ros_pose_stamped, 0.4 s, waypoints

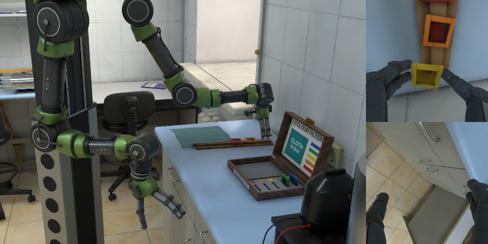R 400 -219 42, 52 0 -85, 85 0 52, 126, tips 0 -75 146, 12 74 147, -12 74 147. L 520 596 66, 9 18 -98, -43 89 13, 45, tips 0 31 145, 12 -31 146, -12 -32 147. Base. Camera 915 -1230 759, -38 86 -33, 91 41 1
right_pose: {position: {x: 0.4003, y: -0.2186, z: 0.0417}, orientation: {x: 0.680, y: 0.681, z: 0.192, w: 0.192}}
right_gripper: {position: 0.1261}
right_thumb: {thumb_x: 0.0000, thumb_y: -0.0749, thumb_z: 0.1456}
right_index: {index_x: 0.0115, index_y: 0.0737, index_z: 0.1467}
right_middle: {middle_x: -0.0115, middle_y: 0.0737, middle_z: 0.1467}
left_pose: {position: {x: 0.5196, y: 0.5960, z: 0.0657}, orientation: {x: -0.219, y: 0.971, z: 0.079, w: 0.062}}
left_gripper: {position: 0.0453}
left_thumb: {thumb_x: 0.0000, thumb_y: 0.0309, thumb_z: 0.1450}
left_index: {index_x: 0.0115, index_y: -0.0314, index_z: 0.1463}
left_middle: {middle_x: -0.0115, middle_y: -0.0317, middle_z: 0.1466}
base: {forward: 0.0000, left: 0.0000, turn_left: 0.000}

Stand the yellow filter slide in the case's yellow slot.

right_pose: {position: {x: 0.4002, y: -0.2199, z: 0.0415}, orientation: {x: 0.680, y: 0.681, z: 0.193, w: 0.192}}
right_index: {index_x: 0.0115, index_y: 0.0736, index_z: 0.1468}
right_middle: {middle_x: -0.0115, middle_y: 0.0736, middle_z: 0.1468}
left_pose: {position: {x: 0.5372, y: 0.4877, z: 0.1056}, orientation: {x: 0.086, y: 0.961, z: 0.257, w: 0.059}}
left_gripper: {position: 0.0310}
left_thumb: {thumb_x: 0.0000, thumb_y: 0.0221, thumb_z: 0.1434}
left_index: {index_x: 0.0115, index_y: -0.0239, index_z: 0.1447}
left_middle: {middle_x: -0.0115, middle_y: -0.0231, middle_z: 0.1445}
base: {forward: 0.0001, left: 0.0002, turn_left: 0.000}
